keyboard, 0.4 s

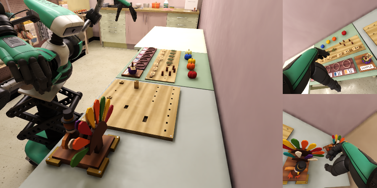R -260 232 412, 11 99 -8, 82 -14 -55, 16, tips 15 32 124, 24 62 126, 7 62 125, -10 40 66, -22 39 59. L -99 189 1246, 0 100 0, -100 0 -1, 96, tips 15 12 123, 21 -106 124, 4 -106 125, -13 -107 122, -28 -104 102. Base. Camera 502, 1 52 86, 100 -2 0

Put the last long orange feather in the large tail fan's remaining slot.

R> a3 f1 s1
